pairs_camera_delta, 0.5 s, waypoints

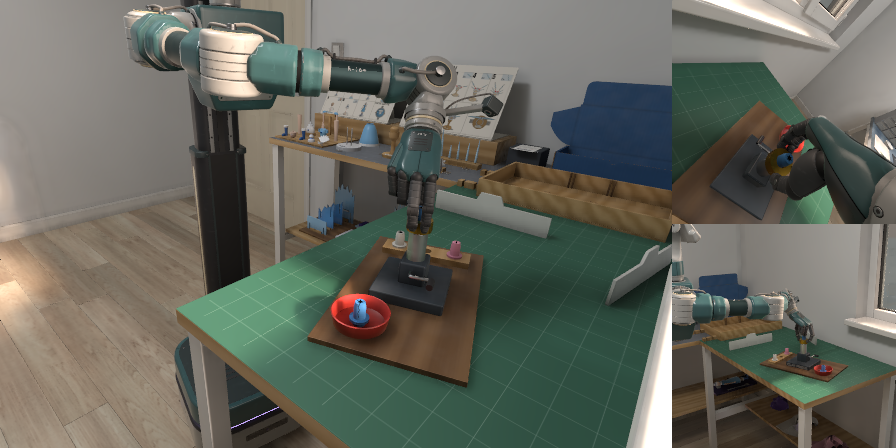R 136 -9 650, -2 92 40, -28 38 -88, 34, tips 14 22 124, 24 71 125, 5 71 125, -10 43 56, -22 42 51. Camera 1179, 4 -92 -39

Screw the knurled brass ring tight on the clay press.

position x=-1 y=+0 z=+1 rotation rx=+0.0 ry=+10.4 rz=+5.2 grip=+3 thumb thumb_x=+0 thumb_y=-2 thumb_z=+0 index index_x=+0 index_y=+1 index_z=+0 middle middle_x=+0 middle_y=+1 middle_z=+0 ring ring_x=+0 ring_y=+0 ring_z=+0 little little_x=+0 little_y=+0 little_z=+0
